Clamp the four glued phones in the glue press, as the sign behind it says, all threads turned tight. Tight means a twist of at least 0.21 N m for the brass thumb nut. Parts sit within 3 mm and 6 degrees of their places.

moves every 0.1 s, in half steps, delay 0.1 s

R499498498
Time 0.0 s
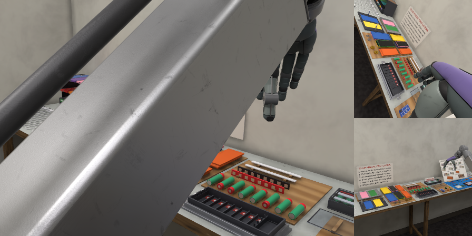C515 R533526369500600500519500598093t515490622i521603619m504605623r487605619l472601598e517491326

hold
Ri501500500r500493502l500498501
Ri502500500m501500500r500464501l501481507
Rm502500500r501442485l504457503
Rm502500500r503440464l509440482
Ri501500500r504463462l509453467
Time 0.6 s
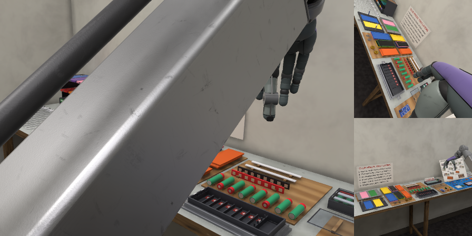C515 R533526369500600500519500598093t515490622i523603619m505605623r487569620l473580605e517491326

Rr503485473l507476471
Rr501496488l502495487
Rr500499495l501499498
Rl501499498 B502501499
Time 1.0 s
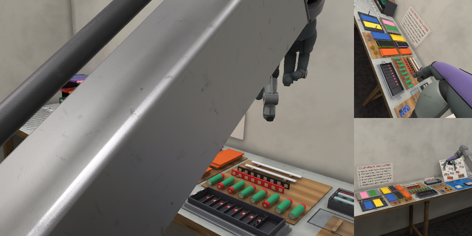C515 R533526369500600500519500598093t515490622i524603619m506605623r491532581l481534574e517491326

Rr500499498 B507503496
Rl501499498 B514506492
Rl501500498 B520510488
Rr500500499 B527513484
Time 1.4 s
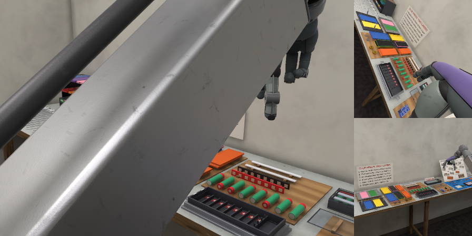C515 R534525370500600500520500598093t515490622i524603619m506605623r491531579l481532572e518491328

B534515480
B539517476
B544519473
B549522471
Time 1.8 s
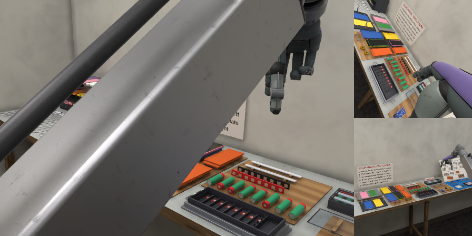C515 R539526379500600500526500596093t515490622i524603619m506605623r491531578l481532570e520491338

B553524469
B557525466
B560526464
B563527462
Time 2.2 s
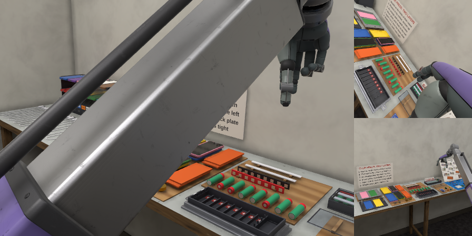C515 R548526391500600500535500593093t515490622i524603619m506605623r491531578l481532570e526491352

B564527462
B564527462
B564528462
B564528462
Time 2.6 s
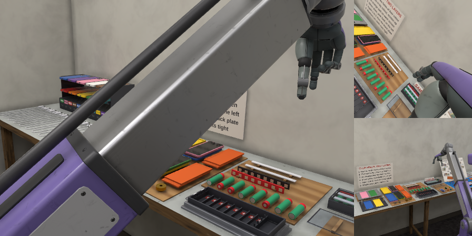C515 R562526406500600500546500589093t515490622i524603619m506605623r491531578l481532570e535491369

B562527463
B559525465
B557525466
B553523468
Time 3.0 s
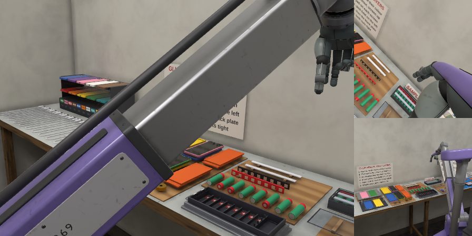C515 R577526418500600500556500583093t515490622i524603619m506605623r491531578l481532570e546491385

B548521471
B544519474
B538517477
B532515481
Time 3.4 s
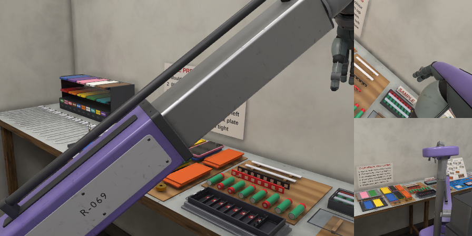C515 R589526426500600500563500577093t515490622i524603619m506605623r491531578l481532570e556491396

B526512485
B520509488
B513506492
B506503496
